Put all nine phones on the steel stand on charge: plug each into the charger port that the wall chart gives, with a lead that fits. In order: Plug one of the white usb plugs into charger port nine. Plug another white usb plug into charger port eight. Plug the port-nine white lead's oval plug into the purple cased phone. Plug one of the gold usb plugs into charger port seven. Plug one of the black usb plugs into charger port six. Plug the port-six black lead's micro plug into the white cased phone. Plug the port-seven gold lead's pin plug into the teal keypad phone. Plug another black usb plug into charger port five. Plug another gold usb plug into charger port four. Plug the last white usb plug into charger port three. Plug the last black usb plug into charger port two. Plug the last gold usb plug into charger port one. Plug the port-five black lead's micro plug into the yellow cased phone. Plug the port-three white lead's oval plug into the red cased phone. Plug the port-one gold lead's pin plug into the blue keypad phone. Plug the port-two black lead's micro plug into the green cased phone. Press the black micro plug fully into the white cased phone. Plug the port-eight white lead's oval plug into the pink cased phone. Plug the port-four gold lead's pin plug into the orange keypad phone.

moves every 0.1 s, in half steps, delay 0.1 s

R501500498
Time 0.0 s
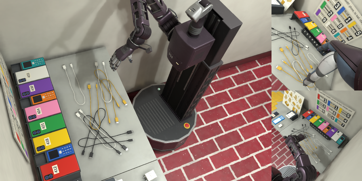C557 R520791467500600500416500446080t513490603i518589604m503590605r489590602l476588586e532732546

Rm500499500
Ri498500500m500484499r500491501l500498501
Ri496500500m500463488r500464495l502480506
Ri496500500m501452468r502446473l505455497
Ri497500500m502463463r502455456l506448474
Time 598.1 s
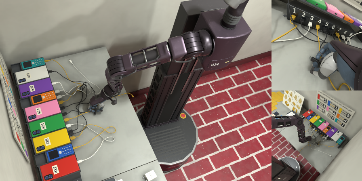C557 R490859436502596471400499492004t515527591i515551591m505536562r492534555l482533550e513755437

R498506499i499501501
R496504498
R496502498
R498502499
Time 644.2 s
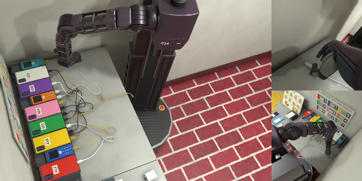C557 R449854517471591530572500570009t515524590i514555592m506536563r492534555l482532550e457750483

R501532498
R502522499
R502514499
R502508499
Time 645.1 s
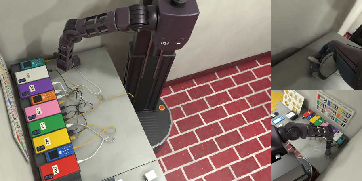C557 R449862517472591531573499568009t515524590i515555591m506536563r492534555l482532550e461759487

hold
Ri500495500
Rt499502500i500495500
Rt499498500i500499500
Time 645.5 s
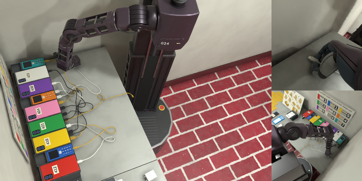C557 R448862517472591531573500568003t515527590i515549592m506536563r492534555l482532550e461759487

Rt500503498i501497498m500500499r500500499l500501499
Rt501508496i502493495m500500497r500500497l501500498
Rt501512494i502490493
Rt501507497i501494496m500500497l501501498
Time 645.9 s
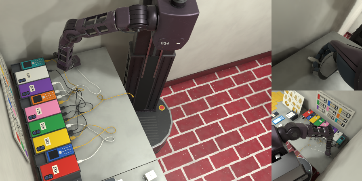C557 R448862517472591531573500568002t515528589i516548591m506536561r492534554l482533549e461759487

R502494499t500505499i500495498m500500497r500500498l501500498
R502486499r500500498
R502476499m500500497r500500498l500500498
R502468501r500500498l500500498
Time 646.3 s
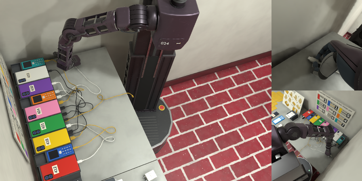C557 R448860517472591531573500568001t515528590i515548592m506536558r492534551l483533546e461758486

R501458498499500502500
R502446499t501505498i501494497m500500497r500500498l500500498
R502440499
R502442499t501506497i501493496r500501498l500501499
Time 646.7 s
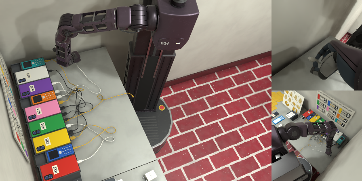C557 R448851517471591530573501568001t515528590i515548592m506536555r492534549l482533544e457749484

R502456499t501508497i502492496m500501499
R502476499t501506497i501493496
Rt501505498i501494497r499501499l500501499
hold
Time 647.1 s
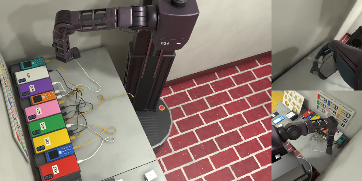C557 R448844517471591531573501568002t515528590i515548592m506537553r492535548l482534544e454740480

hold
Rr500501499l500501500
R504494499500496500500
R511482499500486500500
R515468498500476500500
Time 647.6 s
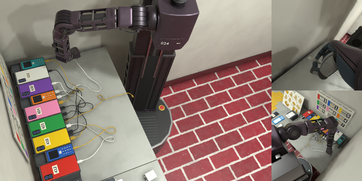C557 R449844517471591530573500569002t515528590i515548592m506537553r491536547l482535543e454740479

R518460495500470500500
R520458489502464501500
R519460483502462501500
R517464478500462500500
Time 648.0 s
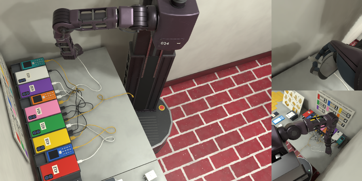C557 R451836516465591524557500582002t515528590i515548592m506537553r492536547l482535543e453733474

R513470475500462500500t500506497i501493496
R511474470500462500500t500505498i501495497
R509478467500462500500
R506482464500462500500
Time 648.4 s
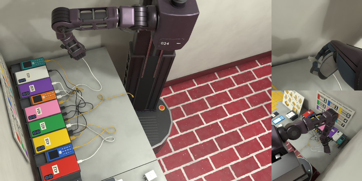C557 R454830511460591514533500594002t515528590i515548592m506537553r492536547l482535543e453728471

R505486462500462500500
R501490461500462500500
R499494460500462500500
R496498462499464502500
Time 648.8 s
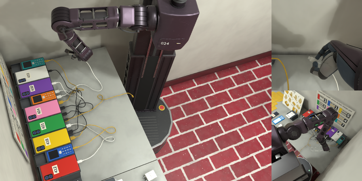C557 R454827503458591502506500600002t515528590i515548592m506537553r492536547l482535543e453726469

R495500465499468502500
R496500472500476500500
R496502476500484500500
R497502480500490500500
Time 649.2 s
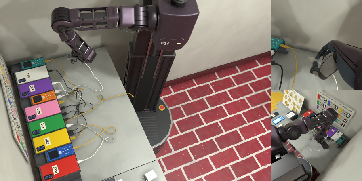C557 R453827496458591493483500599002t515528590i515548592m506537553r492536547l482535543e453728470

R499502489
hold
hold
hold
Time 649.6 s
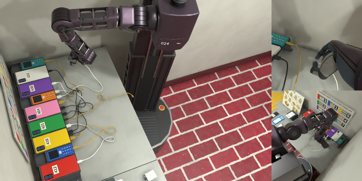C557 R452827493459591491479500598002t515528590i515548592m506537553r492536547l482535543e453728470

B503501503
B514504514
B529508530
B541513544
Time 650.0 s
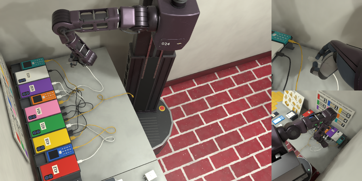C557 R453827488459591489476501597002t515528590i515548592m506537553r492536547l482535543e455728466

B548516552
B550516553
B544514547
B533510535
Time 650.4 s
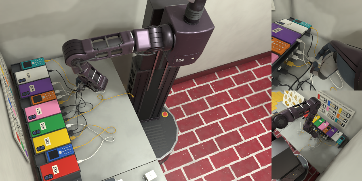C557 R467827448461591484462500592002t515528590i515548592m506537553r492536547l482535543e470728431

B519506520
hold
hold
hold
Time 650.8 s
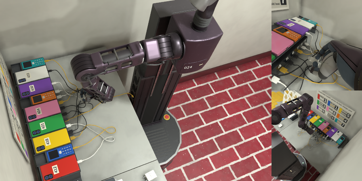C557 R473827437462591482457500590002t515528590i515548592m506537553r492536547l482535543e480728415

hold
hold
R505498496
hold
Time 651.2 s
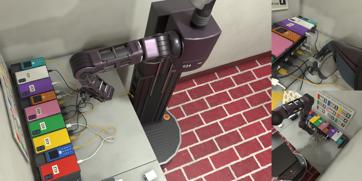C557 R473827438462591482457500590002t515528590i515548592m506537553r492536547l482535543e479728416

hold
R488510500501502498500
R476522498500502496500
R461532496500504491500
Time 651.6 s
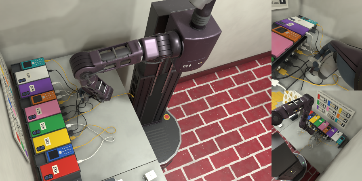C557 R471829438463591482458500591002t515528590i515548592m506537553r492536547l482535543e479728416

R449534492501506489500i501494497
R442532488501508489500t501507497i501493496
R442526486501506489500t501508496i502492495
R450516483502504492500t501509495i502490494
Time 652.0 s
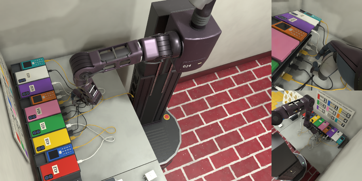C557 R460836436469594485462503592002t515528590i515548592m506537553r492536547l482535543e479730417

R459506484t501511495i502489494
R471502486501502498500t501509496i501490494
R482500492t501505498i501494497m500501499
R493498496
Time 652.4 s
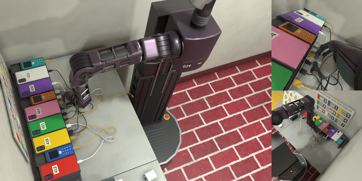C557 R452838433472595486464503593001t515528590i519547592m506537553r492536547l482535543e479730417

hold
Ri499495497
hold
hold
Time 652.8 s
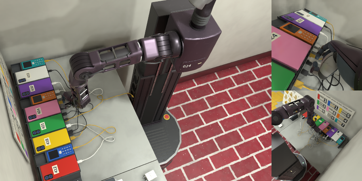C557 R451838433472595486464503593002t515528590i516547592m506538552r492536547l482535543e479730417

hold
R499498497497504501500
R497498496496506503500
R496498495497506501500
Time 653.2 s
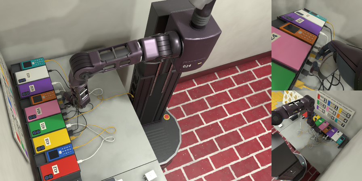C557 R451838433471595486465504594002t515528590i516548592m506538552r492536547l482535543e479730417

R497500496
R495498497
R497498498
R497498498
